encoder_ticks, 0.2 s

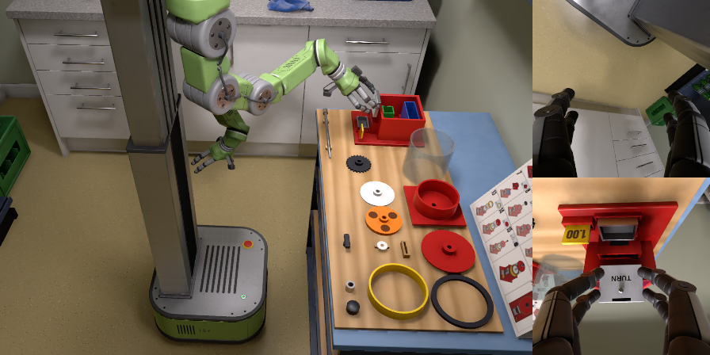R joints -53 4 42 48 -18 -78 -8, 551 172 977, 74 0 -67, 1 100 0, 46, tips 18 -31 147, 18 31 146, -18 39 147, -18 -40 148. L joints -3 -29 19 36 147 63 -151, -3 257 591, -44 24 -87, -80 -55 25, 126, tips 18 74 147, 18 -74 147, -18 -74 147, -18 74 147. Torso joints 833. Base. Camera 256 -1187 1939, -2 71 -70, 100 4 1
1450,2098,2520,2596,1843,1155,1962,46,18,-31,147,18,31,146,-18,39,147,-18,-40,148,2019,1724,2259,2455,3721,2768,330,126,18,74,147,18,-74,147,-18,-74,147,-18,74,147,833,0,0,2048

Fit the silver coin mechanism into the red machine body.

1437,2096,2481,2601,1758,1204,2007,46,18,-31,146,18,31,146,-18,-6,132,-18,6,132,2019,1715,2266,2462,3720,2775,326,126,18,74,147,18,-74,147,-18,-74,147,-18,74,147,831,0,0,2048
